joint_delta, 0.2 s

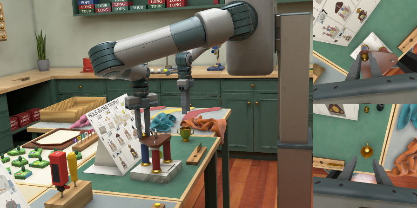R joints 73 61 -105 132 -117 74 -105, 404 -299 168, 0 0 -100, 1 -100 0, 52. L joints 77 33 -105 119 69 -76 47, 469 120 168, 0 0 -100, -68 -73 0, 24. Torso joints 874. Base. Camera -126 1547 642, 34 -91 -22, -94 -34 -6

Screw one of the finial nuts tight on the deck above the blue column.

L536489454500512536139476 B500500500
